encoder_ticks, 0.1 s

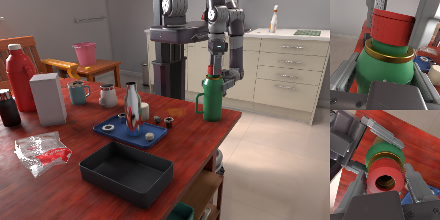R joints 17 21 31 112 0 16 -61, 359 -280 975, -1 0 -100, 70 -72 -1, 69. L joints -40 81 32 54 -49 -82 9, 359 -282 906, 3 -100 0, -100 -3 0, 90. Torso joints 811. Base. Camera 894 -1172 1252, -62 66 -41, 74 67 -3
2240,2292,2404,3317,2048,2230,1352,69,1590,2974,2410,2665,1492,1118,2156,90,811,0,0,2048

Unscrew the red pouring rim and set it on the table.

2242,2293,2404,3316,2051,2231,1433,49,1590,2974,2410,2665,1492,1118,2158,79,811,0,0,2048
